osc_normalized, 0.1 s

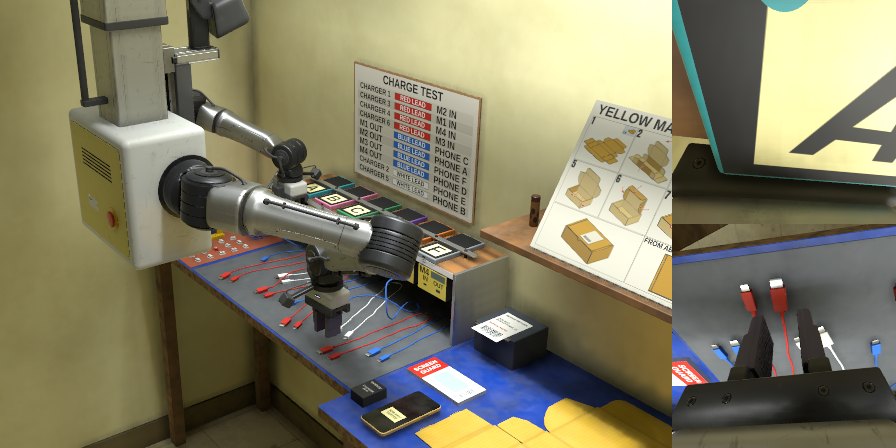R 297 -265 880, 0 0 -100, -7 100 0, 27. L 497 192 950, 0 0 -100, 1 -100 0, 15. Camera -679 -1662 1854, 54 75 -39, 81 -58 0

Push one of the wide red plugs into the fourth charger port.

[0.010, -0.005, -0.016, 0.000, 0.000, -0.007, 0.43, 0.000, 0.000, 0.000, 0.000, 0.000, 0.000, 0.99]
